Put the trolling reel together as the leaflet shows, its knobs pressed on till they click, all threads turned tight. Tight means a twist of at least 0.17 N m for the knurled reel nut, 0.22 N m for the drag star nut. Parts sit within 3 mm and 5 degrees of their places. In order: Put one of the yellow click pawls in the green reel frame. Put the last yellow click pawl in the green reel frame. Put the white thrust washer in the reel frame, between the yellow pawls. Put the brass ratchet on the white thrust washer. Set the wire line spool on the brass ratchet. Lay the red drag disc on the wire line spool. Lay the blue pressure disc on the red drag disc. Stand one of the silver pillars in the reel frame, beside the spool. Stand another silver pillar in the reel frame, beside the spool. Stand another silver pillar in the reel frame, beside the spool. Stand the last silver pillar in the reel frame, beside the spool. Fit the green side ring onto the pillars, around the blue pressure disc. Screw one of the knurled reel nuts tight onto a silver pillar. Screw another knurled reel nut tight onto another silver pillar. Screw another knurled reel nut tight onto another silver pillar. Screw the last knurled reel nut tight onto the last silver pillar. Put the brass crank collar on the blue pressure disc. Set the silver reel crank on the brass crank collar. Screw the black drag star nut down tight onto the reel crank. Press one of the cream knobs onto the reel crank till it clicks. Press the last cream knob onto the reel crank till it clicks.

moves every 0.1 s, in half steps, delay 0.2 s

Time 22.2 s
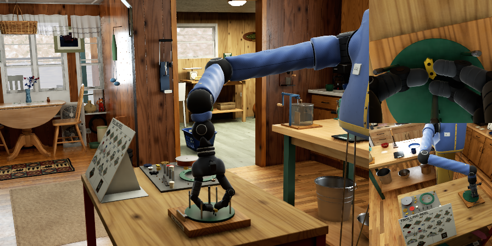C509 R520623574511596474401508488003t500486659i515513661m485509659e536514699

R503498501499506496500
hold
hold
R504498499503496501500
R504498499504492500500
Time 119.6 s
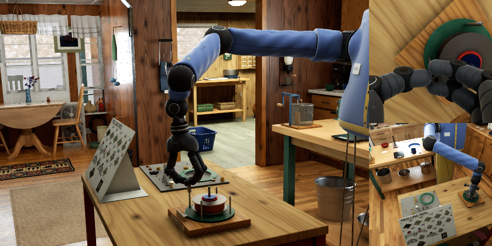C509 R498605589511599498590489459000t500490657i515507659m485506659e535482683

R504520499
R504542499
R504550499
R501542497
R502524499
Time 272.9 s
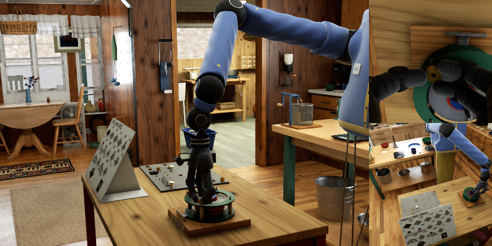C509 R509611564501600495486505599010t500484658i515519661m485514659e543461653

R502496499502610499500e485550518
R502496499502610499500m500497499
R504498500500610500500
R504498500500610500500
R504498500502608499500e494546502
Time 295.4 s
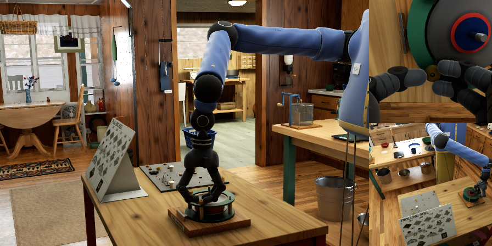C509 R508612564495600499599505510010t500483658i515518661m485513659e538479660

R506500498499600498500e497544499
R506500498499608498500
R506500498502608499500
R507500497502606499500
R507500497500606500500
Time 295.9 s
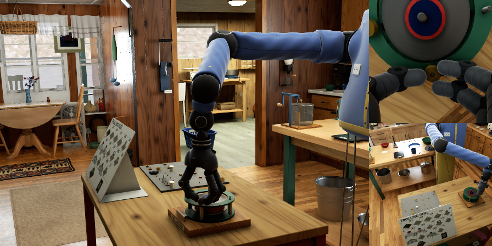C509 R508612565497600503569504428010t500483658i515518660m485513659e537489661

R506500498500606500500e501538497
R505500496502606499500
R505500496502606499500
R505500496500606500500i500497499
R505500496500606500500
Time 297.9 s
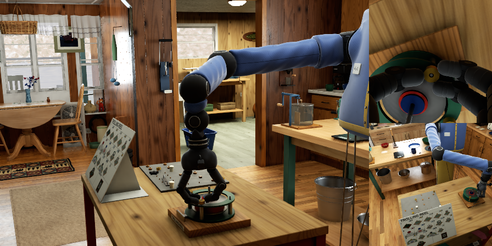C509 R509612565504600500400504501014t500480658i515518660m485514658e537506666

R502494495500412500500m500502502e503460473
R503494497500410500500
R504498499501412502500
R502498499501410502500
R501498497501402502500
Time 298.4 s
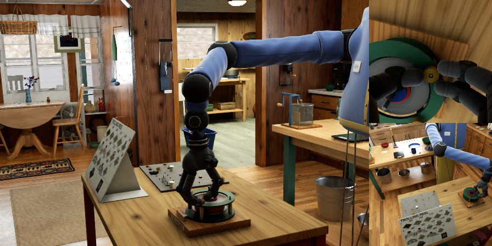C509 R509612565503600503424504435015t500480658i515518660m485516659e537496662

R501498497501398502500m500500499
R501498497500396500500m500499499
R501496497500396500500e506460481
R501498497500394500500
R501498497501392502500
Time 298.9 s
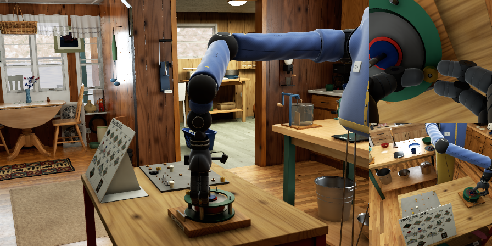C509 R509612565500600504507504400015t500479659i515518660m485516659e538486659

R503498497501390502500e508456486
R503500497500390500500
R503496497500390500500t500501500
R502496495498390501500e510454486
R505498496498392501500t500502499
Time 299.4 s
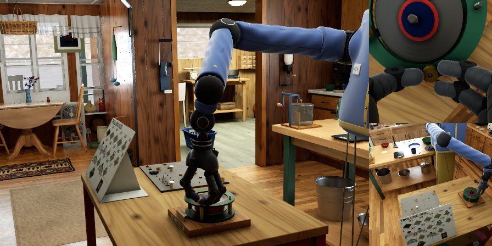C509 R508612564496600503588505453015t500479659i515518660m485516658e540474656

R506498498500392500500
R504498499500390500500
R505498496500390500500e515462477
R506498498498390501500t500501500i500498500m500499501
R504498499498390501500i500500501m500500501e519460472
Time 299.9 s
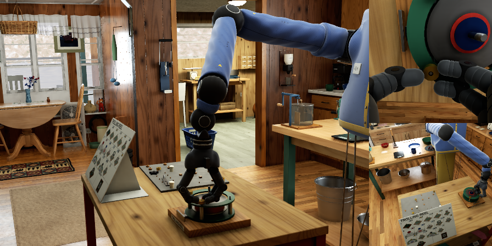C509 R509612564496600498587504549014t500480658i515518660m485516658e543462651

R502498499498392501500t500502500i500498499
R503498497498420501500t500504499i500496498m500499500
R504498499500464500500t500505498i500495497m500498499e500504496
R502496499500520500500
R499498498500572500500i500493497m500497499
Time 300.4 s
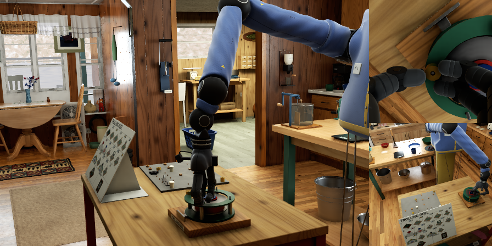C509 R509612564499600496529504596011t500483658i515519661m485515659e547454646

R500498500500602500500
R500496500500610500500t500503499
R500498500502610499500e483554517
R503498501502610499500
R503498501502610499500t500504498e488552509
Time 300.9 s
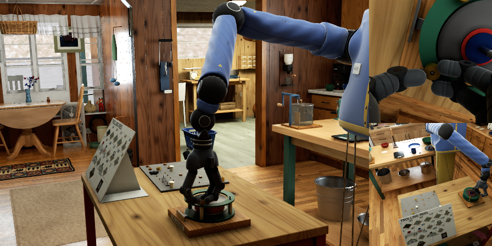C509 R509612563496600498590505542010t500483658i515518661m485512658e542465653

R505498502502610499500
R505498502502608499500
R505498502500608500500e491554505
R507498502499610498500
R509498501501610497500e496550500
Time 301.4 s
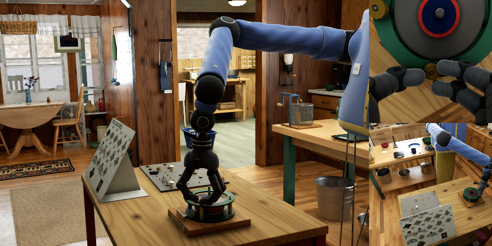C509 R508612564496600502584505446010t500482658i515517661m485512658e539477657

R509498501501610497500e496548501
R510498498502608499500e496550501
R510498498500606500500e496550506
R509498497500604500500e497546503
R509498495500604500500e499546503
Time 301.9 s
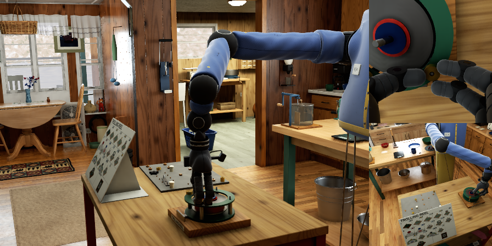C509 R508612565500600504500504400010t500482658i515518661m485512658e538489660

R508498493499604498500e500546506
R508498493499602498500t500503500i500495497m500501501e500542504
R505498492500600500500
R505498492500600500500t500501500i500496497m500502501
R505498492500600500500
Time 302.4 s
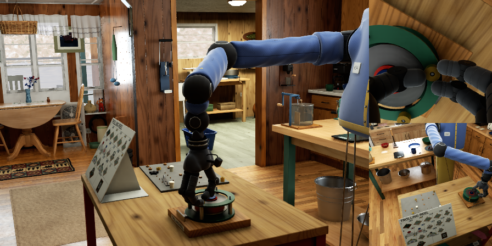C509 R509612565503600503419504442010t500482658i515518661m485512659e537499663

R504498492500594500500i500497498m500501500e501532508
R504498492498558501500t500501500i500499499m500499500e498512501
R502498493500520500500t500499500i500501501m500500499e501492497
R502498495500502500500t500498500i500503501m500501500
R502498495m500502500
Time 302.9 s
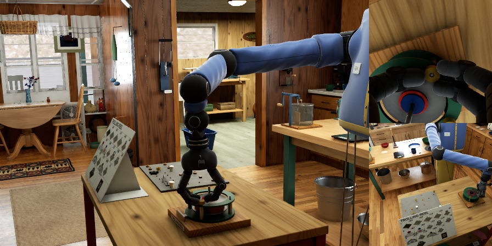C509 R510612565505600500400505501012t500481658i515517661m485514659e537504665

hold
hold
R502496495500462500500t500498500i500502500m500503500e503456480
R500496496500422500500i500502500
R500494496499404503500e503448473
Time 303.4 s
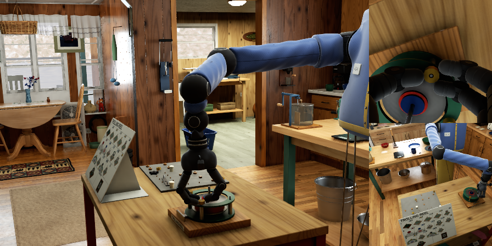C509 R509612564505600501400505491016t500479658i515520662m485516659e537500664

R504502499501402502500t500500501i500500499m500503500
R500494500501398502500m500503501
R504498499500396500500i500499499m500502501e505464479
R502496499500394500500
R504498499500394500500e509460473
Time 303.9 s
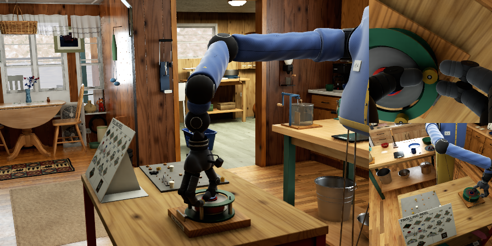C509 R509612564502600504447504415020t500478659i515521661m485520660e538488659

R503496497500394500500
R503498497500400500500e506474487
R501498497498408501500
R502500499500410500500
R503500497501402502500t500501499
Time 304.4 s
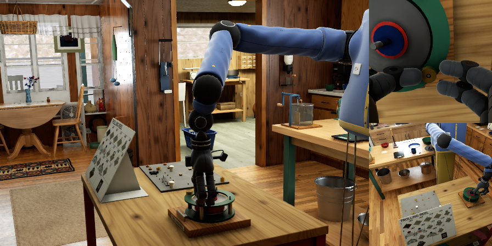C509 R509612564499600504536504407020t500477659i515521661m485520660e539478655

R505500496501394502500e511458483
R506498498498390501500t500502499
R504496499500388500500e513454484
R504498499500388500500
R506498498500388500500e517458477
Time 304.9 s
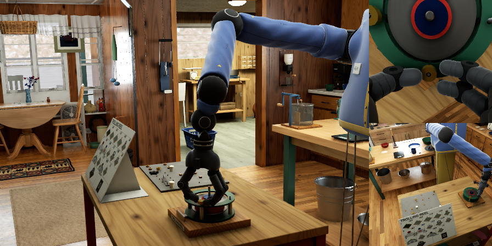C509 R509612564496600501597505477020t500478658i515521661m485520660e542466652

R504500499498388501500t500502500
R504498499498390501500e518462474
R503498501500390500500
R504498499500388500500i500498499m500499500
R502500499498392501500t500499500i500494499m500495500e523472464
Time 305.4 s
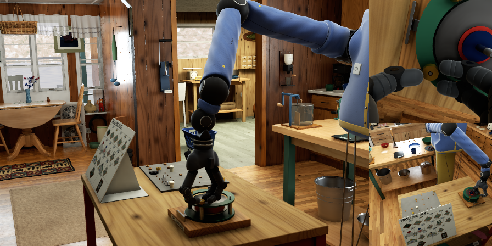C509 R509612564497600497570504571019t500479658i515521661m485520660e548453645

R502500499498398501500i500499500
R501496497498414501500m500495500
R503498497498452501500t500501500i500499499m500500499e500506494
R501498497498498501500t500503499i500496498m500500499e478530527
R499498498500550500500t500505498i500494498m500499499e462552553
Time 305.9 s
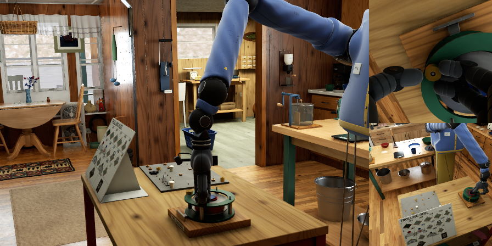C509 R509612564500600496498504600017t500478658i515520661m485515660e553447637

R499496498500590500500t500505498i500494498m500498499
R502496499500608500500i500494498m500497499
R504498499502612499500t500503499i500495498m500497499
R503496497502614499500t500503499i500495498e480554520
R503496497502614499500t500504499
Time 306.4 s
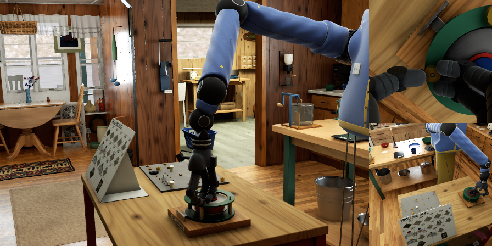C509 R509612564497600496565505576010t500483657i515517660m485513659e544459650

R504498499500612500500m500498500e485550512
R504498499500612500500i500494497
R506498498502614499500t500505498m500498500
R506498498502614499500
R506498498502614499500e492558501
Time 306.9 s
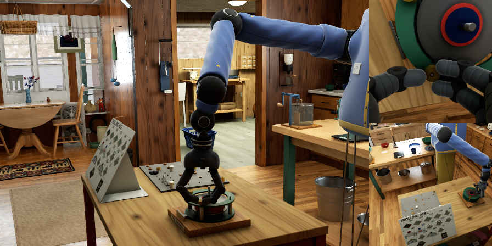C509 R508612564495600500599505484009t500483657i515516661m485512659e540471655

R506498498501614497500
R506498498501612497500e494552502
R507498497502610499500
R507498497502610499500
R507498495500608500500
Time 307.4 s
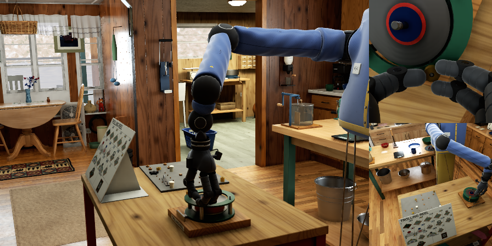C509 R508612565498600504539504408009t500482657i515515661m485512659e538483658

R507498495500608500500e497544503
R505498496502592499500
R505498496502552499500
R504498494500518500500
R504498494
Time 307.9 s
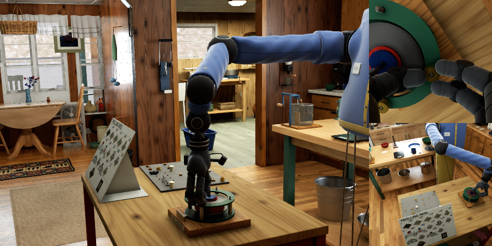C509 R509612565501600504461505408009t500482657i515515661m485512659e537493660

hold
R504498494500502500500t500508497i500493496m500497499
R504498494500506500500t500512494i500489493m500494497e501496491
R504498494500520500500t500513493m500493496e502484489
R506498493500550500500t500514493i500487492m500492496
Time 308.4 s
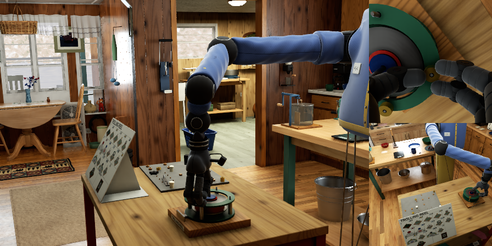C509 R509612565502600504458504409008t500483657i515515661m485511659e537492660

R506498493500576500500m500493497e499524503
R504498494499592498500e499532509
R504498492499598498500
R504498492500600500500
R502498493500594500500
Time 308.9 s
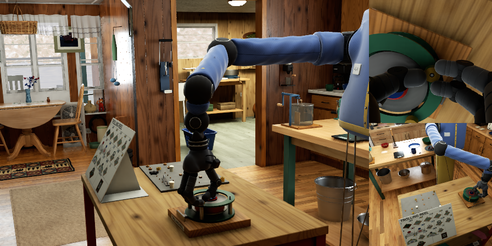C509 R509612565504600502412505454007t500483657i515515661m485511658e537496662

R502498493500564500500e500518504
R502498493500530500500e501496497
R502498493501510502500
hold
hold
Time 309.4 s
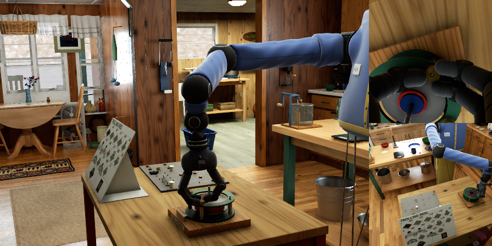C509 R510612565505600501400505499007t500483658i515515661m485511659e537499664

R500498494498502501500t500510495i500490494m500495498
Rt500503498i500497498m500498499
R500498494500502500500t500499500i500501500m500501500
Rt500498500i500502500m500502500
Rt500497500i500504500m500504500
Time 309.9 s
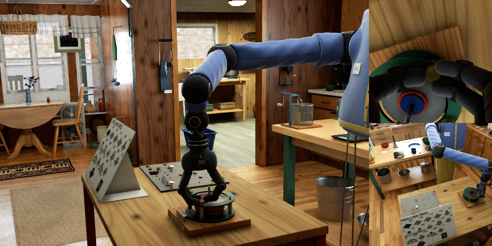C509 R509612565505600500400505499009t500482657i515515661m485511658e537500665

Rt500496500i500505500m500505500
Rt500495501i500505500m500509502
Ri500503499m500511503
R502496495t500500501i500501499m500512504
Rm500506502
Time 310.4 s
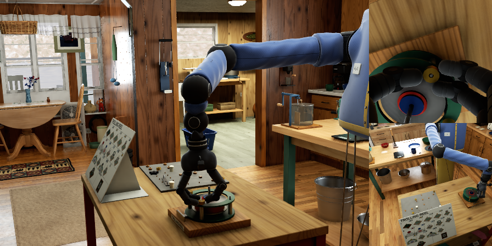C509 R509612564504600500400504500020t500476658i515521661m485517659e537500665

Rm500500501
Rm500497500
hold
Rm500499499
hold
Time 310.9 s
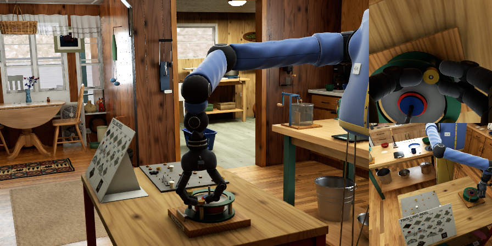C509 R509612564504600500400504500021t500478659i515521660m485521661e537500665

R504492499e499494492
R504466499e500458494
R502440506500496500500i500499500e498416501
R502434540499482503500t500502499i500498499m500498500e498388530
R502450580499466503500t500502500i500498500e495412568
R499476613498452501500t500502499i500498499e493448596
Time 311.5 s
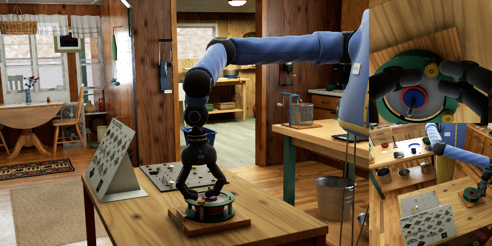C509 R509604566504600500400504497020t500478659i515521660m485521660e536484667

R496500627499446498500t500499500i500499500m500500501e494472611
R498518633500444500500t500500501m500500501e498484610
R499516629500444500500m500501500e503482606
R501514628500444500500m500500499e507482606
R499514629501446502500e510498614
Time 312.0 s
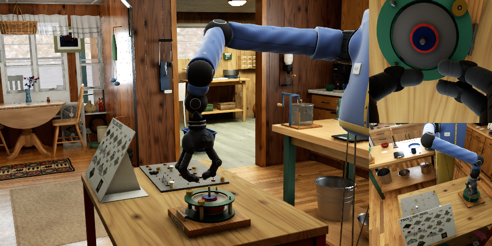C509 R509602597502600500411502454018t500479659i515519660m485519661e536473696

R499514629501446502500t500500499
R499516630500446500500
R497514629500444500500e525488602
R499516629503444501500e528484592
R499514629503444501500e530484587
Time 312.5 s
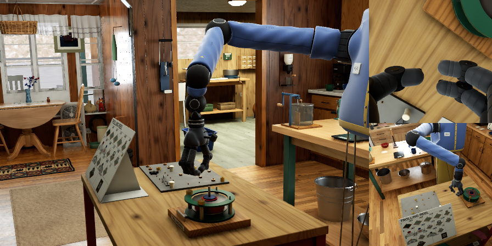C509 R508607632501600500445501416017t500479658i515519660m485519660e541471725

R500514626503444501500e534490592
R499512629501446502500e538492590
R499516629503446501500e539494588
R499514629503444501500e541494583
R499514629503444501500e545492581
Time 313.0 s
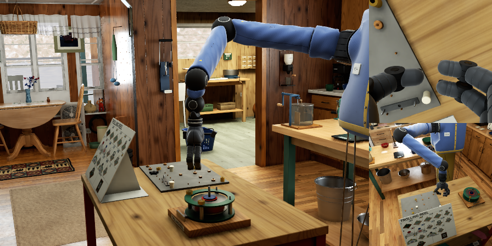C509 R507612667499600501494501400017t500479658i515519660m485519660e551467750

R499514629503444501500e545498575
R498514627503446501500
R499514624503446501500e556536592
R499514624503446503500e568572609
R500514626503448503500e574592607
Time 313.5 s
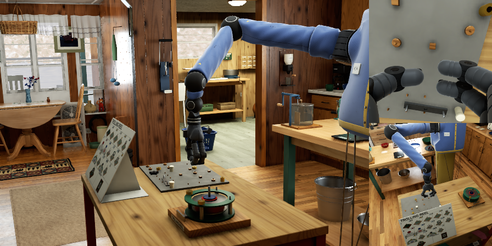C509 R507616701498600502544502410017t500479658i515519660m485519660e565468773

R498514622504450500500e573588592
R499516594504460500500e556570565
R501522559503472501500e532546535
R499514526503486501500
hold
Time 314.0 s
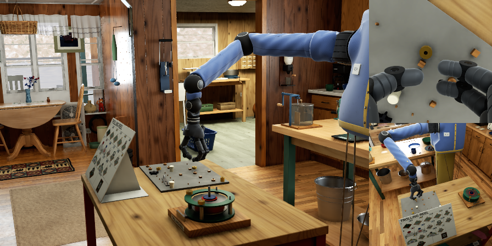C509 R506621730497600502577503436017t500479658i515519660m485519660e581486794

hold
hold
hold
hold
hold
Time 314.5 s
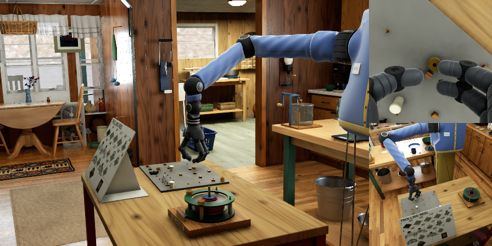C509 R506623733497600503579504439017t500479658i515519660m485519660e582486794

hold
hold
R507512495
R511530496
R508538499
R504534499
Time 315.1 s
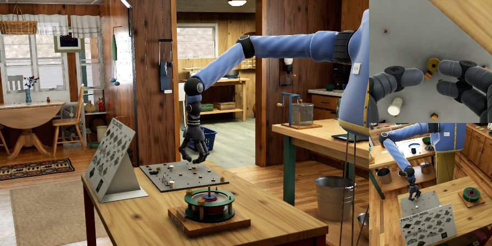C509 R507626732497600503579504439017t500479658i515519660m485519660e581488793

R503518497
hold
hold
Rt500504500i500496500m500496500
Rt500505500i500495500
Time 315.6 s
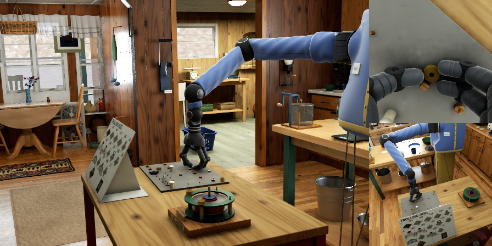C509 R507631732497600503579504439017t500479658i515519660m485519660e580490793

Ri500495500m500496500
Rt500499500i500500499m500495500
R502498499t500498500i500500499
Rm500496501
Rt500502499i500498500m500501500
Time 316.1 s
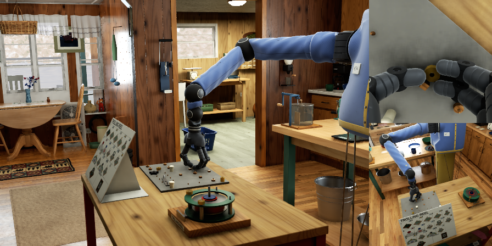C509 R507631732497600503579504439012t500481659i515517660m485514660e580490793

Rt500504498i500497499m500500499
Rt500503499m500501499
hold
Rm500499500
hold
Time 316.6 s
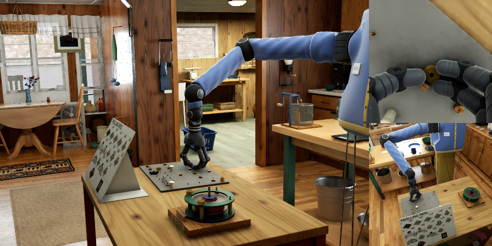C509 R507631732497600503579504439011t500482658i515516660m485514660e580490793

hold
R501488497m500499499
R502478495500498500500
R506470481500486500500
R508468459500472500500e486484486
